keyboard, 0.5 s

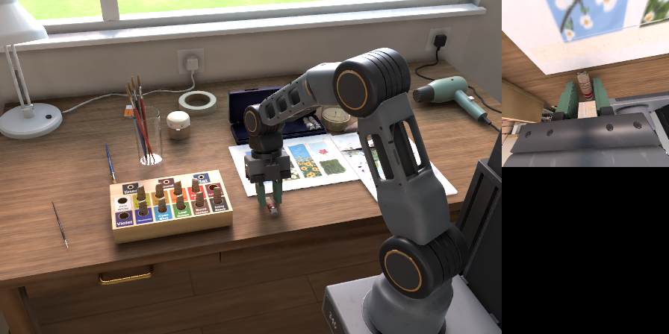R 63 773 893, 10 93 -35, 97 -1 25, 27. Base. Camera 794, 2 61 79, 100 -3 0

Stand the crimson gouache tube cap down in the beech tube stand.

> a3 r3 w10 k31 l8
